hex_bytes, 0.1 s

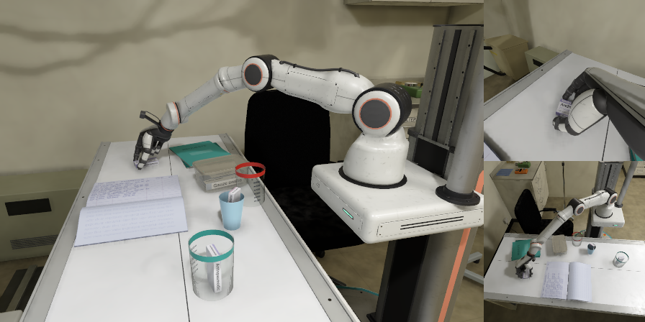R -427 518 1297, -41 88 -22, -47 0 88, 35, tips 21 27 177, 21 105 178, 9 62 105, -14 57 94, -30 55 84. Camera 540, 0 37 93, 100 0 0

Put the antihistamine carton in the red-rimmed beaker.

8058007F5800800800CC480081A8008007E6800800800800800800800800800800
